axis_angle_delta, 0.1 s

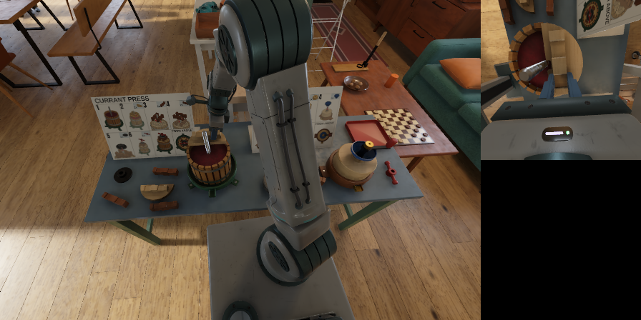R 506 169 240, 1 20 -98, 100 -6 0, 24. Base. Head -8 57. Camera -6 140 819, 54 -8 -84, -15 -99 0

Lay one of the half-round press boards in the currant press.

position: -0.9 0.0 -0.5; rotation: 0.45 -0.67 -0.58 0.9; gripper: 0.0
base: 0.0 0.0 0.0
